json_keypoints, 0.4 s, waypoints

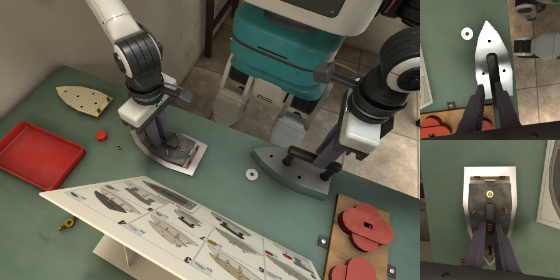R 438 -146 38, 0 0 -100, 100 -2 0, 16. L 327 211 121, 0 0 -100, -99 -14 0, 21. Base. Camera 666 118 580, -46 -24 -86, -52 85 4
{"right": {"points": [438.0, -146.4, 157.6, 420.5, -145.6, 37.6, 456.0, -146.2, 37.6]}, "left": {"points": [327.5, 210.9, 241.3, 307.3, 208.1, 121.4, 347.5, 213.6, 121.3]}, "base": [0.0, 0.0, 0.000]}

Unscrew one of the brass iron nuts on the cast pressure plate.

{"right": {"points": [437.2, -145.5, 157.3, 424.5, -140.9, 37.3, 450.7, -149.3, 37.4]}, "left": {"points": [327.4, 210.8, 241.4, 307.2, 208.0, 121.4, 347.4, 213.5, 121.4]}}
